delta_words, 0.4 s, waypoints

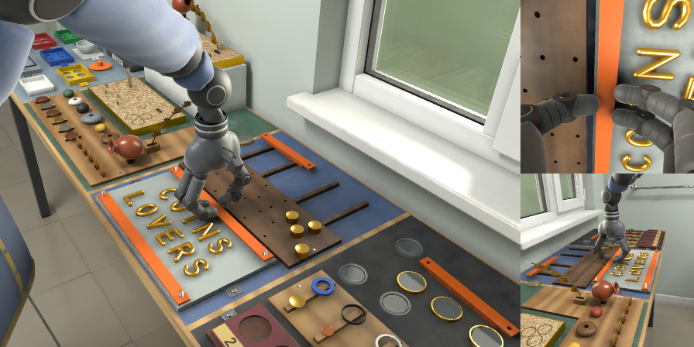R -75 613 804, 2 100 1, -81 2 -58, 14, tips 0 -20 159, 15 16 160, -15 17 160. Base. Camera 623, 1 55 84, 100 -2 0

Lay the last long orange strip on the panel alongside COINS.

R down 4 tipaway 0 close 14t500513492i500490495m500491495 B500500500
